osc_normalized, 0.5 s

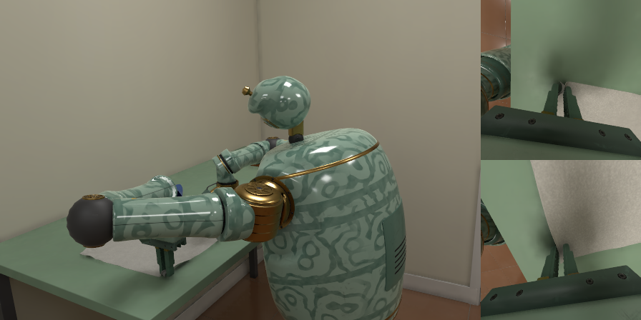R 404 -93 14, 1 -1 -100, 100 0 1, 10. L 401 212 14, -1 0 -100, 100 1 -1, 12. Base. Camera -308 953 548, 52 -82 -24, -85 -52 -5

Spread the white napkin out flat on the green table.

[-0.079, 0.000, 0.001, -0.005, -0.002, 0.001, 0.26, -0.082, 0.000, -0.004, 0.000, 0.000, 0.000, 0.28, 0.000, 0.000, 0.000]
